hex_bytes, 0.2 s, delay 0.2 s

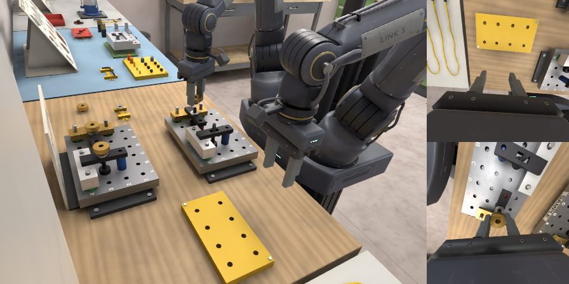R -19 409 799, 0 100 1, -58 1 -82, 32. L 155 367 444, 0 100 0, -46 0 89, 50. Base. Camera 540, 5 57 82, 100 -8 0

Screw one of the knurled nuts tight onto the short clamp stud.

8007FC8047F88117F5FFF8008008008008008008B1800800800
